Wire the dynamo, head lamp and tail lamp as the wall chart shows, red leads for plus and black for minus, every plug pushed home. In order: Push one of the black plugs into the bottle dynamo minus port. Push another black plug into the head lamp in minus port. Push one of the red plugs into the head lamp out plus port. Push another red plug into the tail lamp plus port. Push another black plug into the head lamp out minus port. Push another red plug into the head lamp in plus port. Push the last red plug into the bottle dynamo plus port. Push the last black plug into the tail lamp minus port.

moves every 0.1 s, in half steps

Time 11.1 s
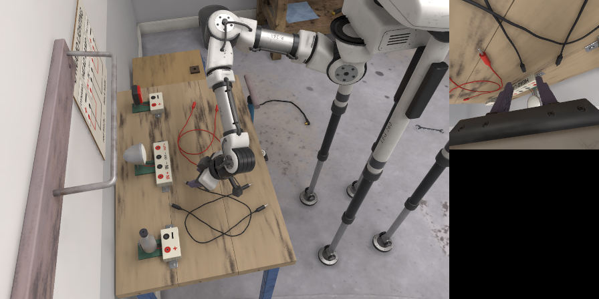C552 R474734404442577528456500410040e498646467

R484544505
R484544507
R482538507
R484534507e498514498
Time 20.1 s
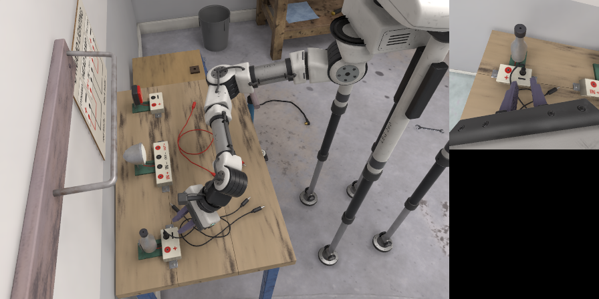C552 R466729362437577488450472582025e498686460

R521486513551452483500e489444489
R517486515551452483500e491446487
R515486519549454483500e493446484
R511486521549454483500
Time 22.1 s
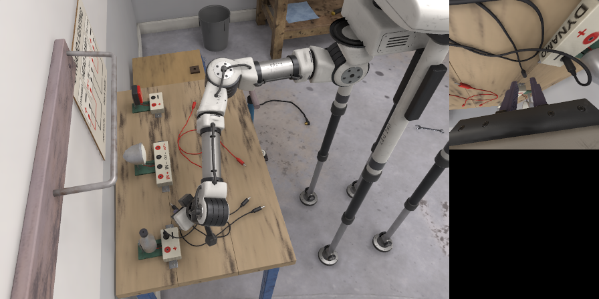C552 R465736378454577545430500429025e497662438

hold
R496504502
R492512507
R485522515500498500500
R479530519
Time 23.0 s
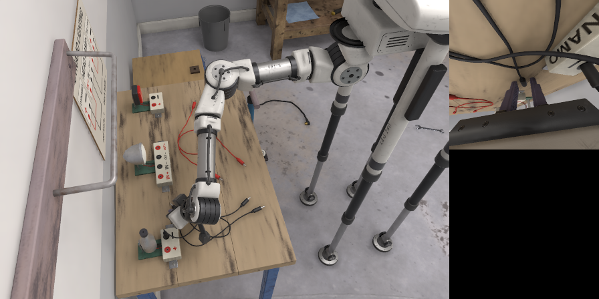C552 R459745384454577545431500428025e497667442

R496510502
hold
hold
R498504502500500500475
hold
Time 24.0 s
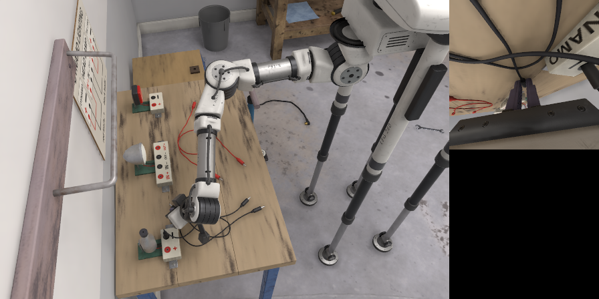C552 R459745384453577544431499428011e496668442

R500490504500502500500
R502478506492508503500
R503466510480518507500e496476530
R503462518471528510500e495476550
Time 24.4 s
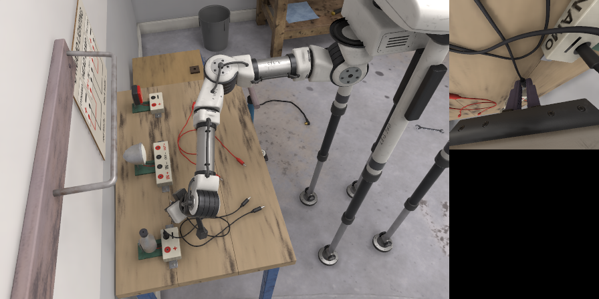C552 R459741386454579541425492434011e496665445

R504462524461538513500
R506466530455544513500
R504468534451546515500
R502472536451546515500
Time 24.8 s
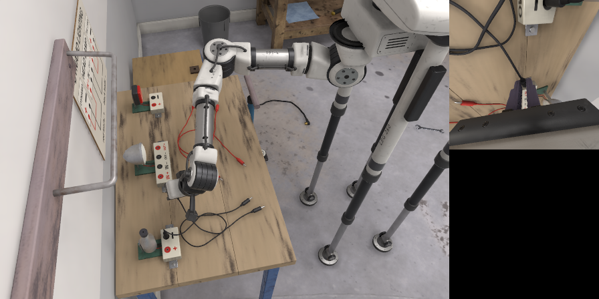C552 R460734392457586528412467465011e495664461

R500474538451546515500
R501476540451548515500
R501478540451548515500
R499480542451546515500
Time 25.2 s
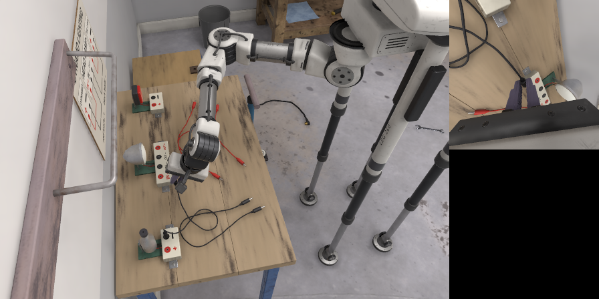C552 R460729399455588512412454508011e498667480

R497482542451546515500e530526586
R493482545451546515500
R491484545453546515500
R489488545451546515500
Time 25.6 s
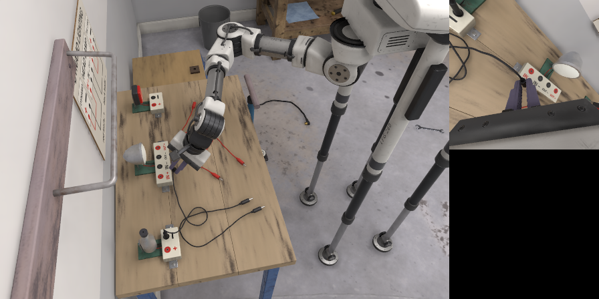C552 R459725408447585498426456550011e505674497

R485488545451546515500
R481492545451546515500
R477496544451548515500e549560551
R468502538451548515500e549566541
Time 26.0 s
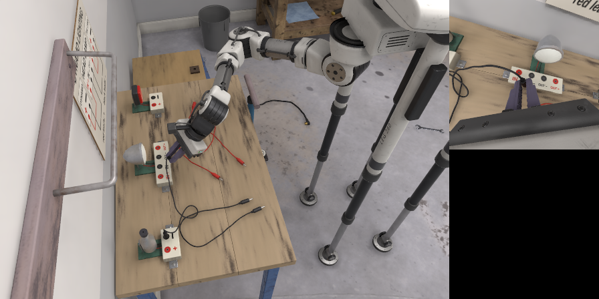C552 R455724416438578489448470580011e515686510

R462506533453546517500
R459512523457542515500
R461516513463536512500
R466516504475526510500
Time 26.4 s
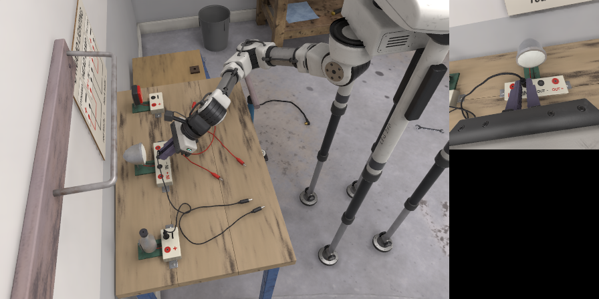C552 R447726421427567486478497598011e522700512

R474516500486512505500
R484512499496504502500
R492506501
hold
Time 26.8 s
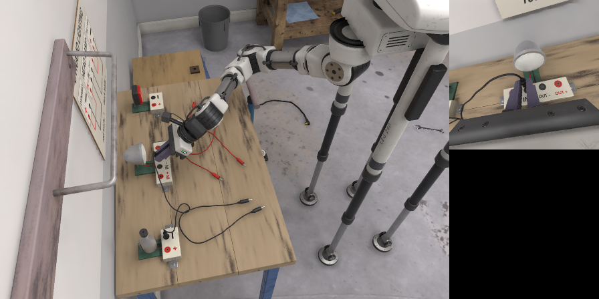C552 R444728420425565486482500598011e523704511

hold
R500500500
hold
R500506500
R500516498
R500524498
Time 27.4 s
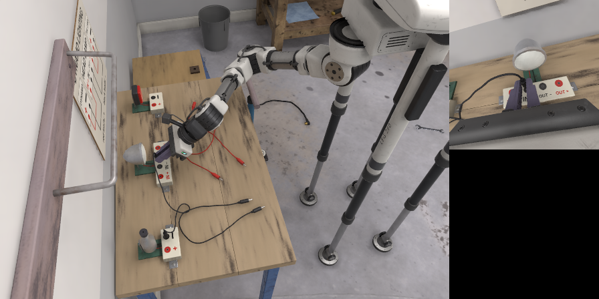C552 R444730420426565486482500598011e523705511

R500526500
R500522502e506508502
R500520502e504504502
R500516500e504504502
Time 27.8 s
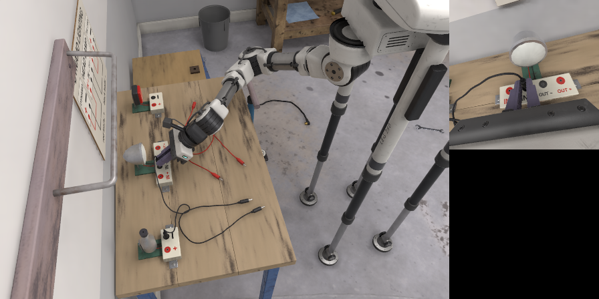C552 R444734420425565486482499598011e524707511

R500514500e504506500
R500512500e504506500
R500510500e502504500
Re500502500
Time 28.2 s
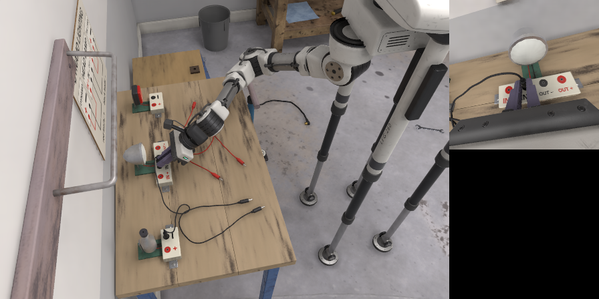C552 R444735420425565486481500598011e525708511

hold
hold
hold
R500510500
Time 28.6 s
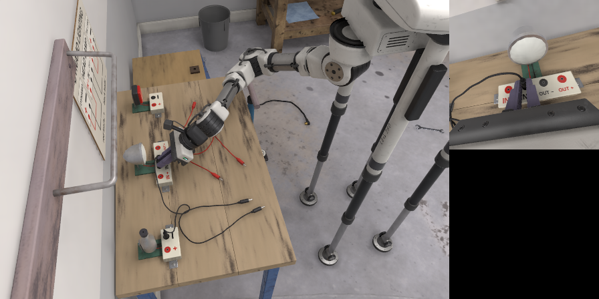C552 R444736420425565486482500598011e525708511

R500518500
R500526500
R500530500
R498532500500500496500
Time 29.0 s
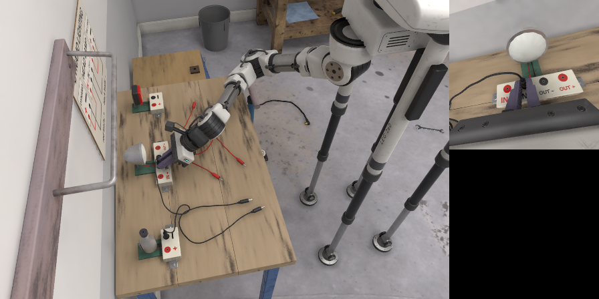C552 R444738420424564486482500598011e526710511

R498522500
R498510498
R498498498
R500496498
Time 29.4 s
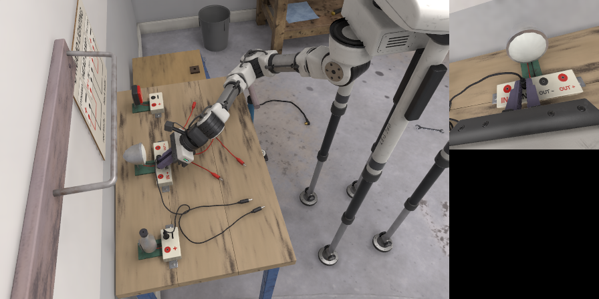C552 R444738420425565486482500598011e526710511

hold
hold
R500496500500500500515
hold
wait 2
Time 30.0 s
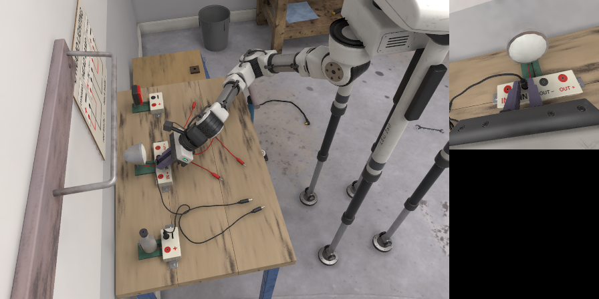C552 R444737420426565486482500598016e525709510

hold
R500502500
R504498500e500494504
R512492501e501492508
R525480508502498498500e503484516
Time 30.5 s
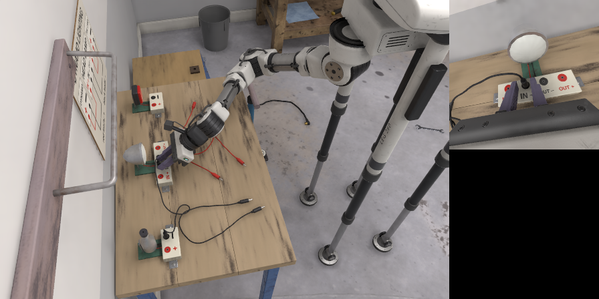C552 R445736420426565486482500598026e525708511

R541470515508494493500
R554464529517486485500
R563468540528476470500
R564474554538468461500
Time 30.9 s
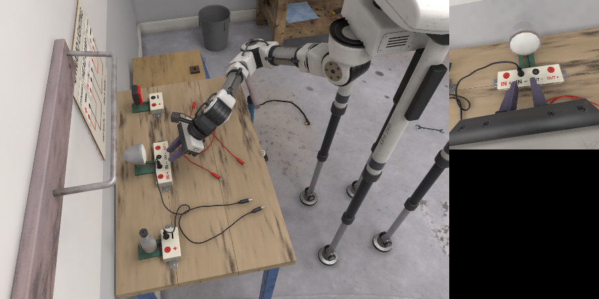C552 R453731424431571487475494597026e526700517

R564478562541464457500e492404533
R563484570543464457500e496406528
R559486576543464455500
R555490581543464455500
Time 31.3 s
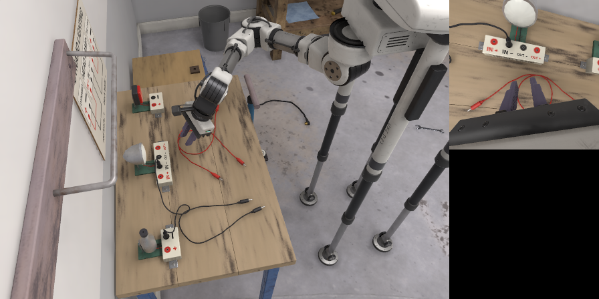C552 R467727439459591499446477581026e526683523

R553494581543466455500
R552498585543466457500
R550500587543464457500e498422506
R548504587543464455500e498386498
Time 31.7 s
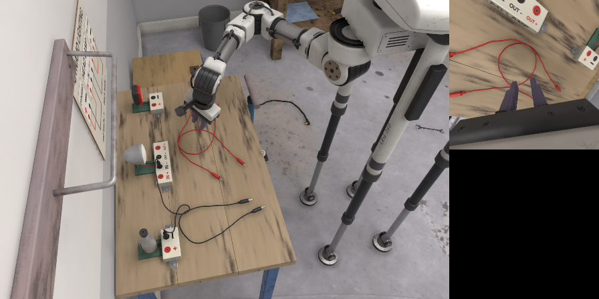C552 R477726456484597520422475558026e526670525

R544506587543466455500e493374484
R540512588543466457500e488390471
R538516586543466457500e486430473
R531522576540468461500e482464475
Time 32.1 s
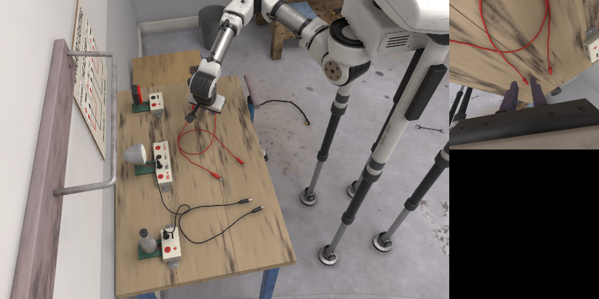C552 R485729473503588547406487530026e525649521

R524530563534474466500e478488475
R515532543525480476500e478488475
R510528525513490487500e482486477
R503518512506496496500e489488485
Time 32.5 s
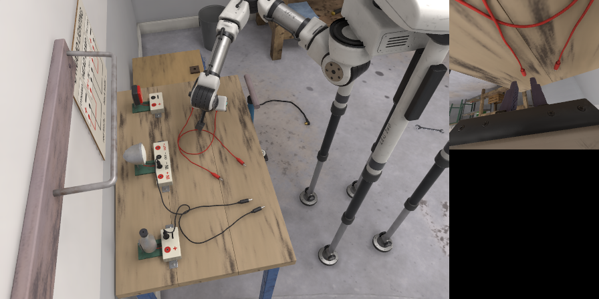C552 R489734483509577563401500515026e521646517

R500510504e495494492
R500504500
hold
hold
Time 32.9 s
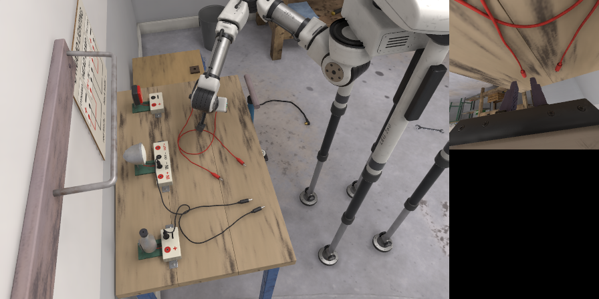C552 R489736483510576564401500515026e520645516

R502504504500498500500
R503510510500496500500
R505522520500494500500
R506530526500490500500
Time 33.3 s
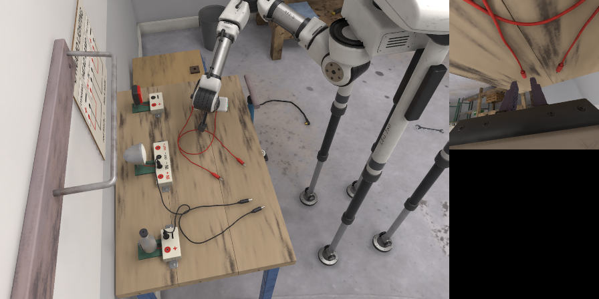C552 R489738485508576564401500513026e521646517

R506538530500490500500
R504538530498490500500
R501530522
R501518514
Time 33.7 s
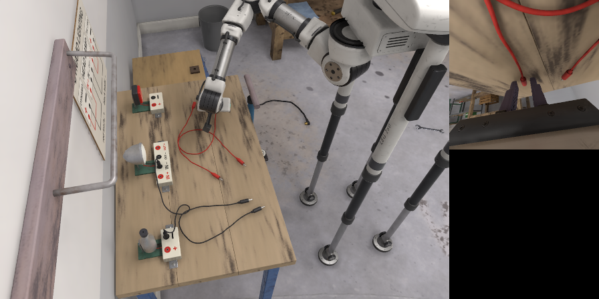C552 R490744491504577564400500507026e523649520

R500508506
hold
R500504502
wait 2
R500504502500500500475
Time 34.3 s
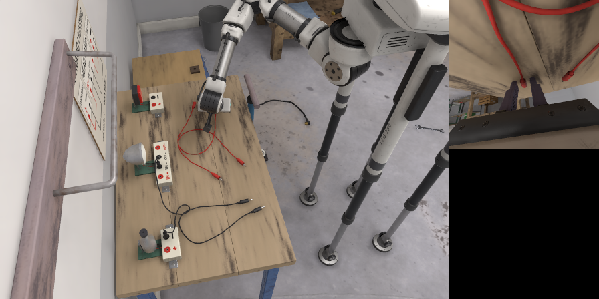C552 R490745491504577564400500506025e523649520

hold
hold
hold
hold
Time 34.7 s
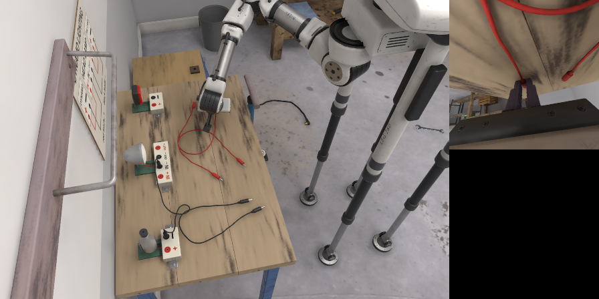C552 R490745491503577564400499506011e523649520

R502504502
R502498502
R502490500
R495474492494506504500
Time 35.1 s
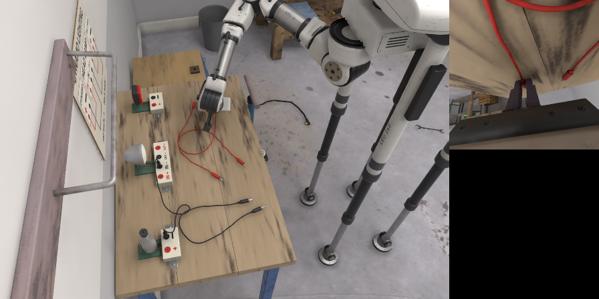C552 R490745491504577564400500506010e524649521

R489460479485514513500
R478454465475522524500e532474522
R471456450466528532500e536482526
R462460438460534537500e536496530
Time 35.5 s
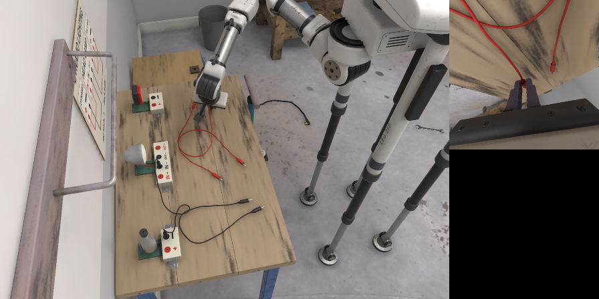C552 R485735483498588548404485523010e529645524

R455466433456536539500e532510528
R451470431456536539500
R447474429456536539500
R445476427456536539500
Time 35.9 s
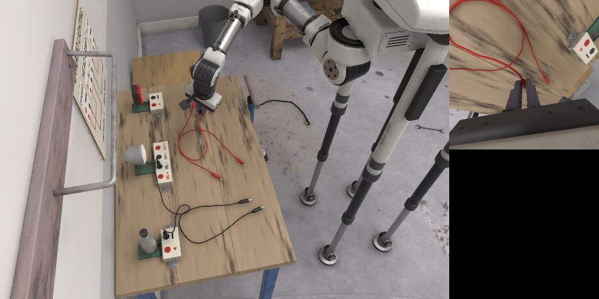C552 R476729469483596522419474553010e534648529

R441480428457536541500
R439482430457534541500
R437486432457534541500e503550510
R436490434457536541500
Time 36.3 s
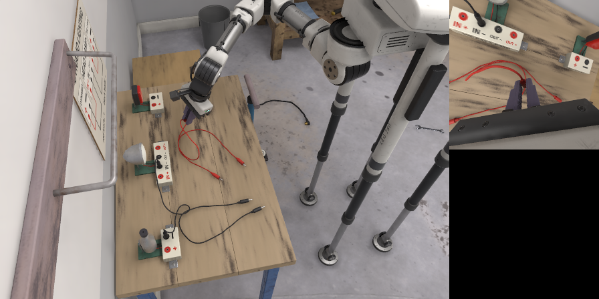C552 R464726455460592500443475578010e535657532

R432492436457536541500
R428498443457536541500
R426504449457536541500
R431510456460532537500
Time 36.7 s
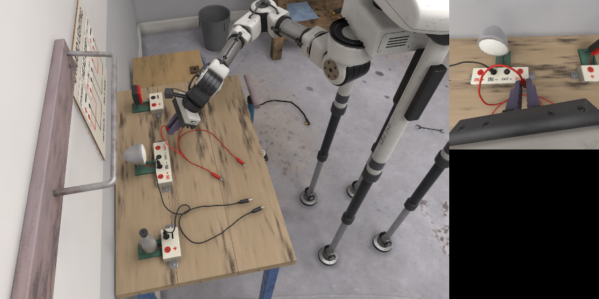C552 R452725445438578489467487593010e533674530

R438516468466528532500
R451518481477520524500
R465520490489510513500
R480514495e493512490
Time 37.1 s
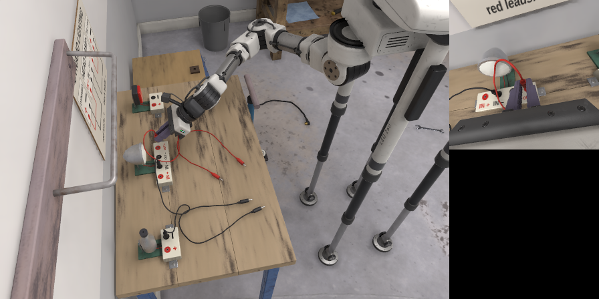C552 R441728440425564486481500598010e532689527

hold
hold
hold
hold
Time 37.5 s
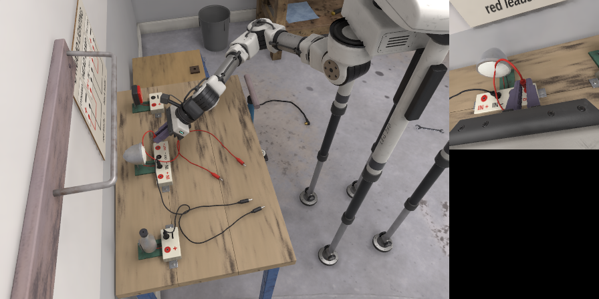C552 R440729440425564486481500598010e531689526

hold
hold
R500508500
R500518498
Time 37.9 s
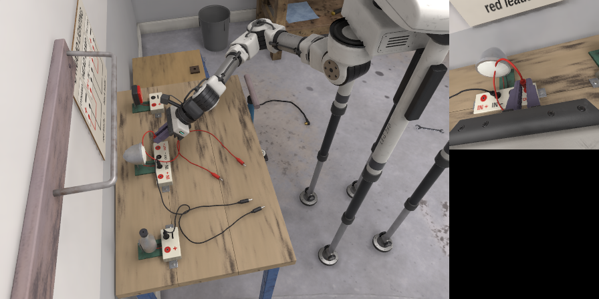C552 R440729440425564486481500598010e531689526

R500522498
R500520500
R498516500
R498516500
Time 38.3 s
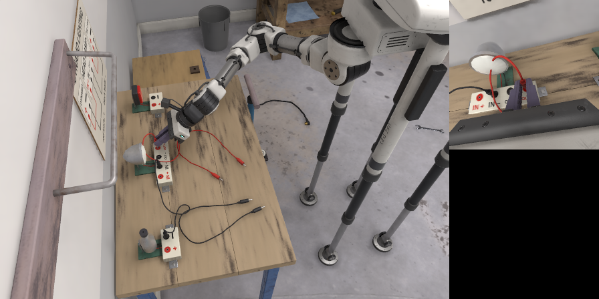C552 R440733440425564486481500598010e532692526

R500516500
R502514500
R500512500
hold
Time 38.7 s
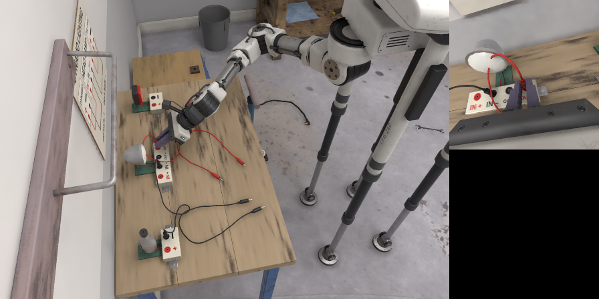C552 R440735440425564486481500598010e532694525

hold
R500516500
R500524500e500506498
R500528500e500508496
R498530500
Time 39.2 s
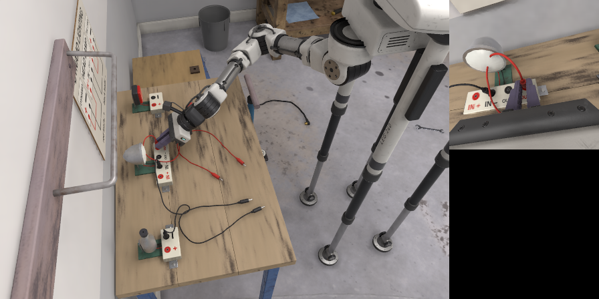C552 R440736440424563485481500598010e533695525

R498530500
hold
R500512500
R500500500
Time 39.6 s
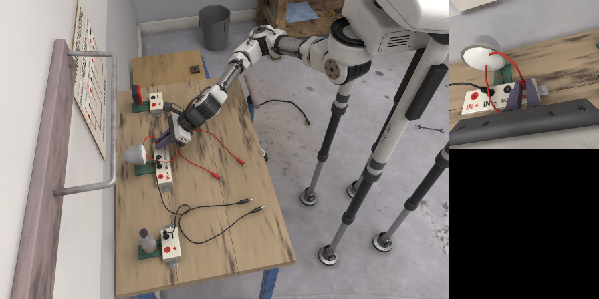C552 R440737440424563485481500598010e533695525

R500496500
hold
hold
R500496500500500500515
hold
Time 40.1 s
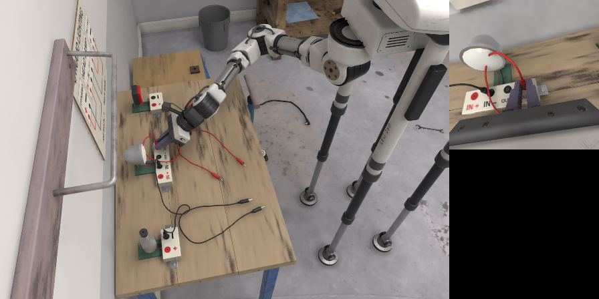C552 R440737440425565486481500598010e533694525

hold
hold
hold
hold
hold
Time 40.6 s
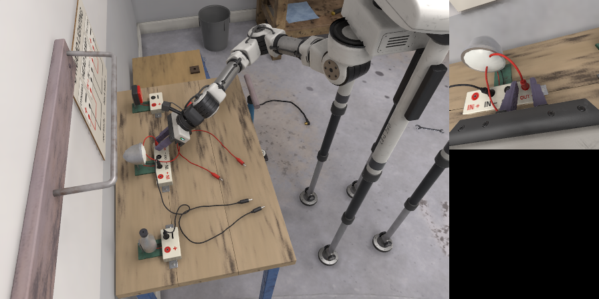C552 R440737440425565486481500598025e532694525

R506496500
R516488503
R529476510502498498500
R539468517507496491500e509454521
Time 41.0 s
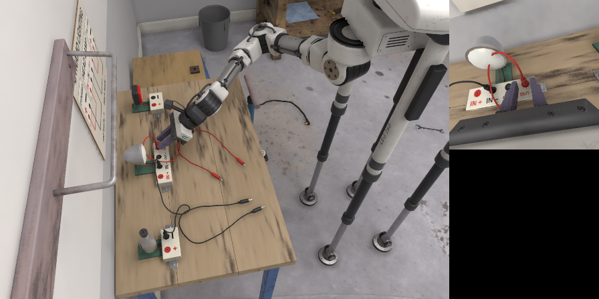C552 R443735441425565485481500598025e534693527

R544466525519486477500
R544472531528478462500
R539478544535474454500
R535480550537472451500
